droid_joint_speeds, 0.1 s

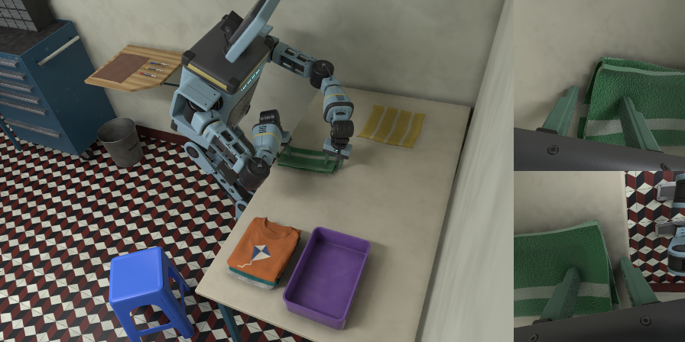R joints 86 23 -96 133 -133 98 13, 299 -52 799, 20 2 -98, -97 -10 -20, 49. L joints 102 -1 -95 56 -88 83 -27, 524 -32 800, -20 -3 -98, -97 -11 20, 49. Torso joints 415. Base. Camera 998 -1267 2118, -41 58 -70, 88 46 -13

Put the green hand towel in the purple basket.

[0.00, 0.00, -0.04, 0.02, -0.11, -0.01, 0.02, 0.60, -0.02, -0.02, 0.03, -0.09, 0.06, 0.04, -0.08, 0.60, 0.000, 0.000, 0.000, 0.00]
